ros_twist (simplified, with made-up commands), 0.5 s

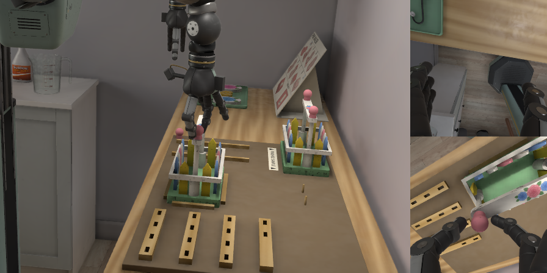R 484 -351 200, 1 0 -100, 47 88 0, 35, tips 0 -27 145, 23 100 132, 0 26 146, -23 101 131. L 407 425 228, 0 0 -100, 0 -100 0, 126, tips 0 76 145, 23 -74 147, 0 -74 147, -23 -74 147. Base. Camera 451 -1675 631, 4 95 -32, 100 -2 7

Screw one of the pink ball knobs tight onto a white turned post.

right_twist: {linear: {x: -0.001, y: -0.001, z: 0.001}, angular: {x: 0.00, y: 0.00, z: 2.05}}
right_gripper: {position: 0.035}
right_thumb: {thumb_x: 0.000, thumb_y: 0.000, thumb_z: 0.000}
right_index: {index_x: 0.000, index_y: 0.002, index_z: -0.001}
right_middle: {middle_x: 0.000, middle_y: 0.000, middle_z: 0.000}
right_ring: {ring_x: 0.000, ring_y: 0.002, ring_z: -0.002}
left_twist: {linear: {x: 0.000, y: 0.000, z: 0.000}, angular: {x: 0.00, y: 0.00, z: 0.00}}
left_gripper: {position: 0.126}
left_thumb: {thumb_x: 0.000, thumb_y: 0.000, thumb_z: 0.000}
left_index: {index_x: 0.000, index_y: 0.000, index_z: 0.000}
left_middle: {middle_x: 0.000, middle_y: 0.000, middle_z: 0.000}
left_ring: {ring_x: 0.000, ring_y: 0.000, ring_z: 0.000}
cmd_vel: {linear: {x: 0.000, y: 0.000}, angular: {z: 0.000}}
